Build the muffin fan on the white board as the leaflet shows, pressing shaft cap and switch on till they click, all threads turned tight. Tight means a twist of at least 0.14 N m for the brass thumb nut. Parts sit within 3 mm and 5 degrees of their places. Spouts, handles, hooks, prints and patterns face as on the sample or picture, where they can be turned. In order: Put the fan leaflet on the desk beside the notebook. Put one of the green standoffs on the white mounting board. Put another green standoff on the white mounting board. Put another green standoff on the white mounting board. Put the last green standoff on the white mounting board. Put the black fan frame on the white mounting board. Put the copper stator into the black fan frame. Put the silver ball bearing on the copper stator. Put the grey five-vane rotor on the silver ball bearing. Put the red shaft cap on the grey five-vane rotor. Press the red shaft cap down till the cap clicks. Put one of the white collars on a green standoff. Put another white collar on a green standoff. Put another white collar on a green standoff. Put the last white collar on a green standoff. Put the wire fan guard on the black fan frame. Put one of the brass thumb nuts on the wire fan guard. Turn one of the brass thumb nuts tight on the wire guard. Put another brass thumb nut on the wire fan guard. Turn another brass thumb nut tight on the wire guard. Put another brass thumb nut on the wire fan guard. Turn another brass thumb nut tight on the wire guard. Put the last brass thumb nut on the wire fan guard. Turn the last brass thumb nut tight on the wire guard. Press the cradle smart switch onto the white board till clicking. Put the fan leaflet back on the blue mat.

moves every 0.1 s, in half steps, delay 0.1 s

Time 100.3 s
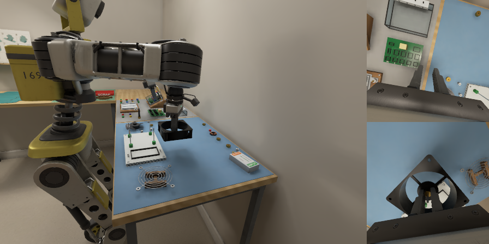C521 R493572416500600501483501401015e501502346 L457563523527596510535500406025e373502538

R406474546
R407476548
R407482548
R409488547
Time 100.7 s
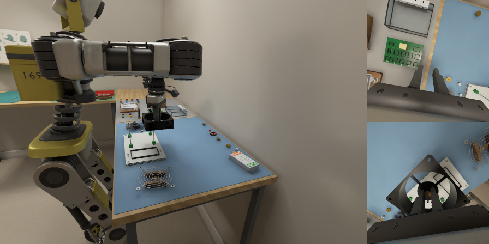C521 R471566428500600500483501401015e503500366 L457563523527596510535500406025e373502538

R419500541
R435510532
R462518517
R485522506
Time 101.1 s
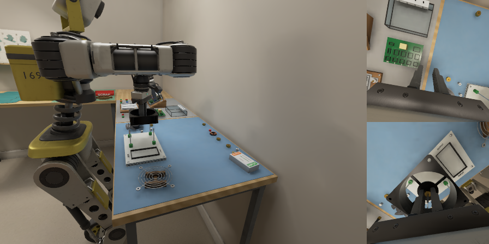C521 R457566436500600500483500401015e500501379 L457563523527596510535500406025e373502538

R498518501 L500500500
R501510502
R500506500
hold
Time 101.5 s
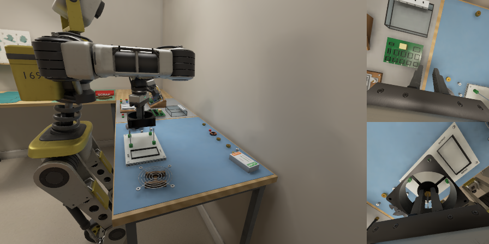C521 R455570437500600501483501401015e500504381 L457563523527596510535500406025e373502537

R502502499
R500502500
hold
hold
